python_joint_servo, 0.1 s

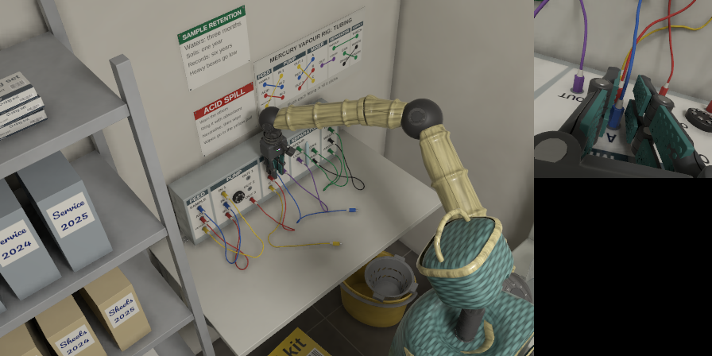R joints 126 22 39 73 -46 -71 32, 912 -200 181, 3 -1 -100, 7 100 0, 18. Torso joints 576. Base. Camera -166 687 1539, 56 -44 -71, -67 -74 -7
arm.servo_j([2.207, 0.381, 0.680, 1.270, -0.810, -1.242, 0.565])
arm.gripper.move(0.018)
torso.move(0.576)
base.move(0.000, 0.000, 0.000)

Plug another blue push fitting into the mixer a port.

arm.servo_j([2.208, 0.382, 0.680, 1.273, -0.811, -1.240, 0.565])
arm.gripper.move(0.026)
